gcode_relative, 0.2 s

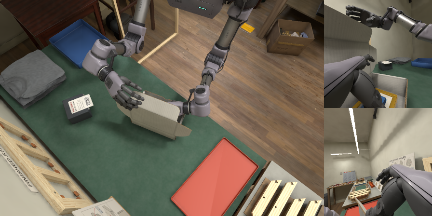R 602 -26 353, -14 86 -50, 75 42 51, 75, tips 15 1 124, 25 92 125, 5 92 125, -15 92 122, -37 89 109. L 500 20 109, -15 -69 -71, -66 61 -44, 96, tips 17 38 106, 29 -132 104, 5 -133 105, -19 -133 101, -45 -126 81. Base. Camera 935 187 1047, -41 -14 -90, -39 92 3

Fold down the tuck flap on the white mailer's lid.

T1 G91 G1 X26.7 Y-0.7 Z-14.8 A-0.6 B3.7 C-1.4 S75.3
T2 G91 G1 X0.0 Y0.0 Z0.0 A0.0 B0.0 C0.0 S95.8
T2 M100 (thumb) -1.0 0.0 0.0
T2 M100 (little) 0.1 1.0 1.1
